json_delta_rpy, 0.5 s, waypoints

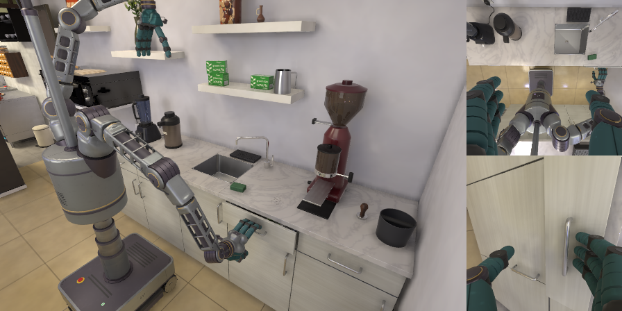R 406 -866 748, 88 1 -47, 47 -1 88, 149, tips 0 -90 232, 37 88 235, 0 88 234, -37 88 234. L 549 -74 1728, 0 0 -100, 0 -100 0, 202, tips 0 120 232, 37 -117 234, 0 -117 234, -37 -117 234. Camera -508 -1427 1816, 73 53 -44, 58 -81 -2

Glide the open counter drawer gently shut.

{"right": {"position": {"x": 41.7, "y": 0.0, "z": -0.2}, "rotation": {"roll": 0.2, "pitch": 0.3, "yaw": -1.0}, "thumb": {"thumb_x": 0.0, "thumb_y": -0.3, "thumb_z": 0.0}, "index": {"index_x": 0.0, "index_y": -0.2, "index_z": 0.0}, "middle": {"middle_x": 0.0, "middle_y": 0.3, "middle_z": 0.0}, "ring": {"ring_x": 0.0, "ring_y": 0.3, "ring_z": 0.8}}, "left": {"position": {"x": -0.1, "y": 0.6, "z": 0.1}}}
